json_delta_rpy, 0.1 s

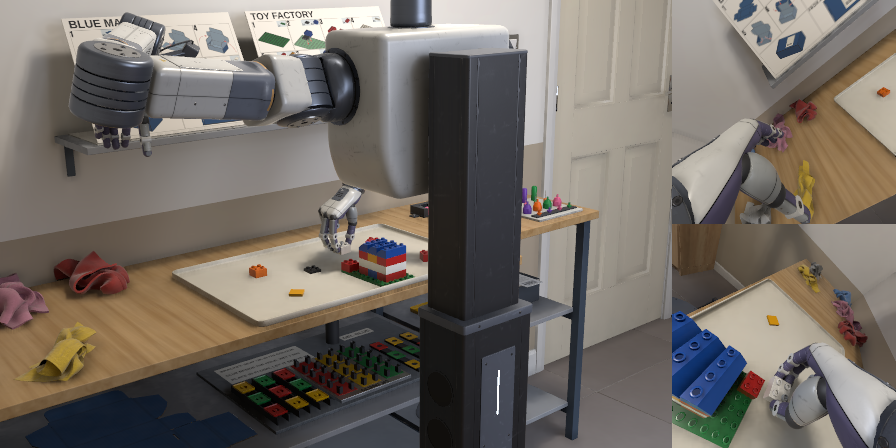R 509 -172 67, 1 0 -100, -6 100 0, 25, tips 14 25 124, 25 64 126, 5 66 125, -10 40 60, -21 40 54. L 380 381 397, 0 0 -100, -100 0 0, 96, tips 15 12 123, 21 -106 124, 4 -106 125, -13 -107 122, -28 -104 102. Base. Camera -1052 956 658, 78 -56 -27, -59 -81 -3

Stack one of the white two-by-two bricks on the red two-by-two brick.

{"right": {"position": {"x": -8.3, "y": -0.9, "z": -2.6}, "grip": 0.11}}
